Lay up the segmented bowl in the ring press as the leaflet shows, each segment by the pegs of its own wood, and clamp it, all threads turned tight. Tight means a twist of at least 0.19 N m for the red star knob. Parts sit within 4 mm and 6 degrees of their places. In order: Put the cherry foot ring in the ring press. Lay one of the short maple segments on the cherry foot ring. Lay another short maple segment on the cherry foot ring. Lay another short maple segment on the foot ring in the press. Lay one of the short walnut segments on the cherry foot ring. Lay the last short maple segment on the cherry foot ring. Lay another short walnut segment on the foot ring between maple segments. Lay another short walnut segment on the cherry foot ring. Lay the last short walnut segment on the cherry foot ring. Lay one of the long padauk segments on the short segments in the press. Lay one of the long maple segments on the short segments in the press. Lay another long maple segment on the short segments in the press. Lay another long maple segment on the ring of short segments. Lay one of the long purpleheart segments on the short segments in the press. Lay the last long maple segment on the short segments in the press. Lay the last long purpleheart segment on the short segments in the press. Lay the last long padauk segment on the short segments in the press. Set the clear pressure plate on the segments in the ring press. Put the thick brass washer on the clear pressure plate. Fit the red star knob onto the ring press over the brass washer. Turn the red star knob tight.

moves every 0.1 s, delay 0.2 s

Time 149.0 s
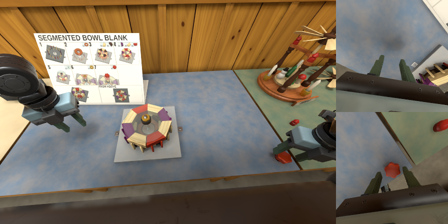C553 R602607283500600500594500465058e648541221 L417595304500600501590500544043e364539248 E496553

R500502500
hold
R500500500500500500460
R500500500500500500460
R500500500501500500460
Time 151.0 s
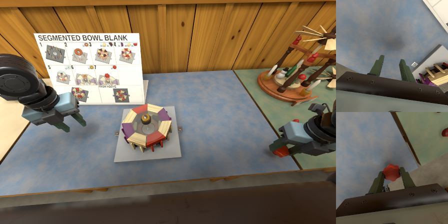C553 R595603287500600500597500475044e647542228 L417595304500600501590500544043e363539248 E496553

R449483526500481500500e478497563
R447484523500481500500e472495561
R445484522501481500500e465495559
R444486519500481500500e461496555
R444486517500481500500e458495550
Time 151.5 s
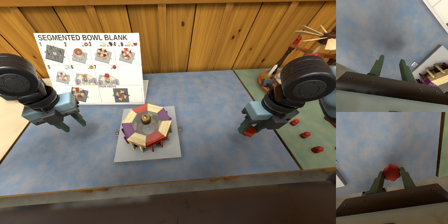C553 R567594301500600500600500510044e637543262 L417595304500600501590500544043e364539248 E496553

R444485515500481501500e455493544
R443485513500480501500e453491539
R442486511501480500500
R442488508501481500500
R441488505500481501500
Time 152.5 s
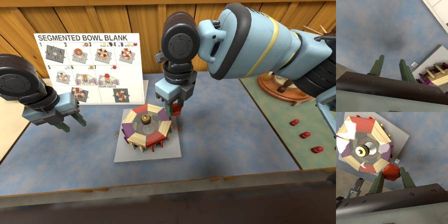C553 R503580311501600500567499574044e581535302 L417595304500600501590500544043e364539248 E496553

R462499496501488500500e463498500
R475501497501493500500
R489503498500497501500
R497500499
hold
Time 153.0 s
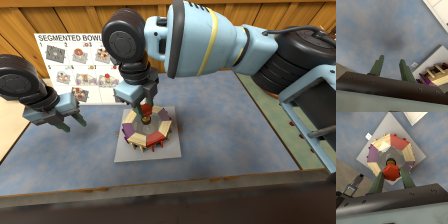C553 R481579309501600501548499588044e558533303 L417595304500600501590500544043e364539248 E496553

hold
R499502501
R498505502
R499505502
R500505501
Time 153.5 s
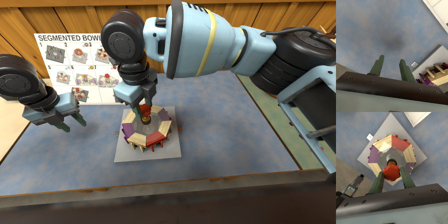C553 R481579309500600501548500588044e557534303 L417595304500600501590500544043e364539248 E496553

R500505501
R500506500
R500504500
hold
hold
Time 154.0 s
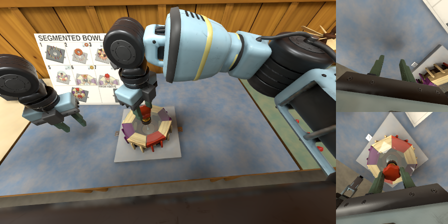C553 R480582310500600501548500588044e557535303 L417595304500600501590500544043e364539248 E496553

R500501500499523500500
R500501500499547499500e499498500
R501501500499556500500 Le500499500
R501501501500557500500
R501501501500556500500
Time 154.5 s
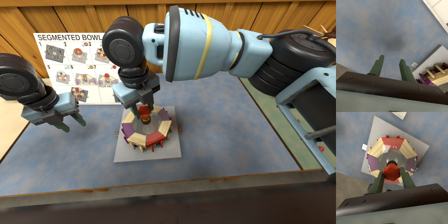C553 R480581310500600500581500558044e557534303 L417594303500600501590500544043e363538248 E496553

R501501501500557500500
R501501501499557500500e499497500
R501501501499556500500
R501501501500557500500e501494499
R501501501500557500500 Le500499500
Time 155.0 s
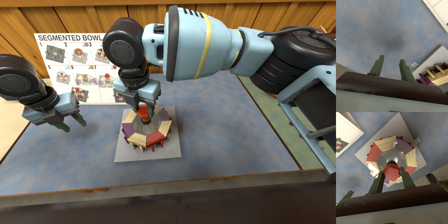C553 R480582310500600500590500457044e557533303 L417595303500600501590500544043e364538248 E496553

R502501501500557500500e501497500
R502501501500557499500
R502501500499557499500e500492499
R502501500500557499500
R502501500499556499500
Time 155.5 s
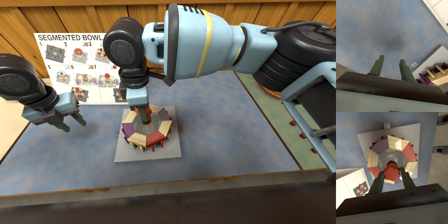C553 R480582310500600500505501400044e557531303 L417595304500600501590500544043e364538248 E496553

R502501500499557500500e500497500
R502501500499557500500
R502501500499557500500e499494499
R502501500499556500500
R501501500499556500500e499494499
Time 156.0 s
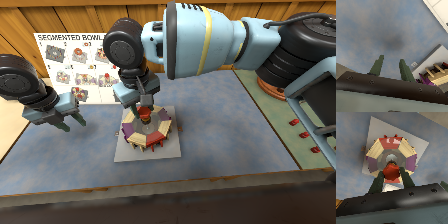C553 R480582310500600501415500447044e557528303 L417595304500600501590500544043e364538248 E496553

R501501500499557500500
R501500500499557500500e501491498
R501500500499557500500
R501499500500557500500
R501499500500556500500e499491498
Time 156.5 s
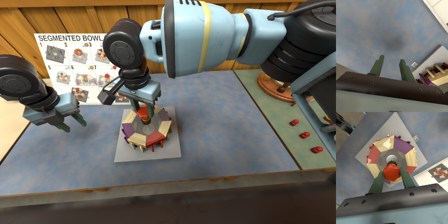C553 R480582310500600500413500549044e557524302 L417595303500600501590500544043e364538248 E496553

R501498500500552500500
R501498500500533500500
hold
hold
hold
